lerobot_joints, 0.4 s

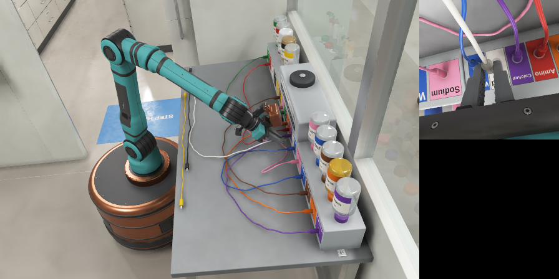R joints 27 4 106 42 35 -60, 771 -271 79, 73 5 -68, -8 100 -1, 13. Camera 734 -1285 1031, -16 72 -68, 99 12 -11
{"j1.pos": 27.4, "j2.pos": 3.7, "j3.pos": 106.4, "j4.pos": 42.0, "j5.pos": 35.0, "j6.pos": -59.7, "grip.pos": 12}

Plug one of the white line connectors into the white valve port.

{"j1.pos": 27.0, "j2.pos": 5.7, "j3.pos": 106.1, "j4.pos": 45.9, "j5.pos": 36.1, "j6.pos": -65.6, "grip.pos": 0}
